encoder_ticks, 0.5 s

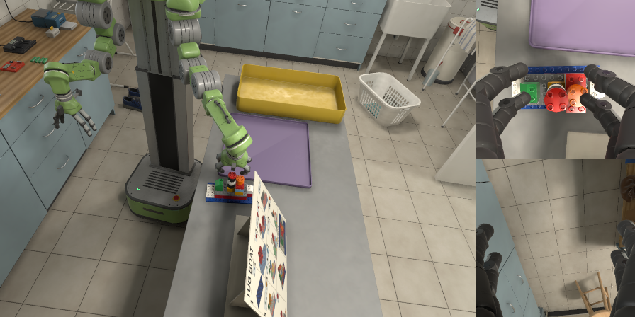R joints -5 -38 95 59 110 160 25, 427 -166 107, 0 0 -100, 0 100 0, 126, tips 18 -74 147, 18 74 147, -18 74 147, -18 -74 147. L joints 36 48 43 4 61 -161 -46, 474 526 138, -39 -9 -92, -19 98 -1, 59, tips 18 37 146, 18 -37 146, -18 -37 146, -18 37 146. Torso joints 739. Base. Camera 1300 673 1044, -69 -11 -71, -24 97 8
1991,1618,3133,2724,3295,3866,2328,126,18,-74,147,18,74,147,-18,74,147,-18,-74,147,2453,2599,2541,2097,2746,220,1521,59,18,37,146,18,-37,146,-18,-37,146,-18,37,146,739,0,0,2048

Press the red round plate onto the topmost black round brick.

1991,1618,3133,2724,3295,3866,2328,126,18,-74,147,18,74,147,-18,74,147,-18,-74,147,2523,2241,2958,2152,2782,209,1461,59,18,38,146,18,-37,146,-18,-37,146,-18,38,146,739,0,0,2048
